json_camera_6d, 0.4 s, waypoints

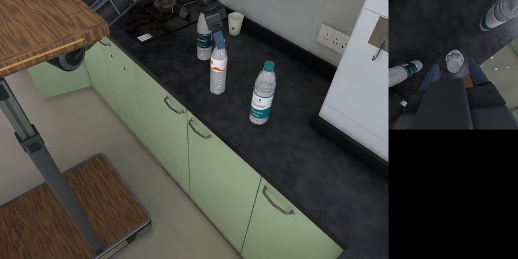R 88 -320 1104, 30 61 73, 11 74 -67, 70. Camera 1643, -1 -67 -74
{"arm": {"position": [0.088, -0.320, 1.104], "rotation": [0.946, -0.284, -0.155, 0.112, 0.738, -0.666], "gripper": 0.070}}

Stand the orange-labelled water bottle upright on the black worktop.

{"arm": {"position": [0.052, -0.352, 1.062], "rotation": [0.946, -0.285, -0.156, 0.112, 0.738, -0.665], "gripper": 0.070}}
